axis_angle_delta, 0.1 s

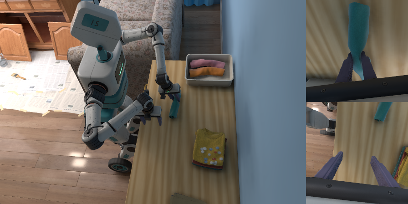R 366 -288 207, 1 14 -99, 100 0 1, 80. L 473 -15 68, 26 16 -95, -97 5 -25, 21. Base. Camera 630 -1085 1493, -17 58 -79, 98 14 -11

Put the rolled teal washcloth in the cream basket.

right position: 0.0 0.0 0.0
left position: 0.2 0.7 3.4; rotation: 0.06 0.11 -0.99 4.0; gripper: 2.0
base: 0.0 0.0 0.0
